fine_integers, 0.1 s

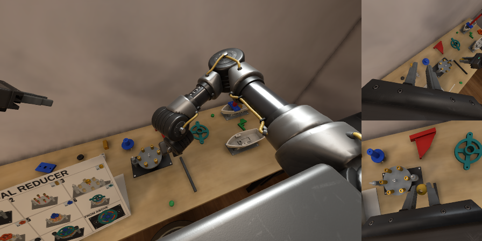R 453 -106 148, 43 2 -90, 6 -100 0, 25. L 598 252 414, 41 -49 -77, -77 -64 0, 23. Base. Camera 124 -27 711, 62 -23 -75, -35 -94 0
45267,-10641,14808,-30519,-855,-6906,2489,59794,25189,41448,24540,-11455,8917,2300,0,0,0

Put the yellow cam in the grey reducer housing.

46276,-8205,14838,-30861,2030,-6922,26,59793,25174,41479,24536,-11454,8921,2300,-3,0,-3
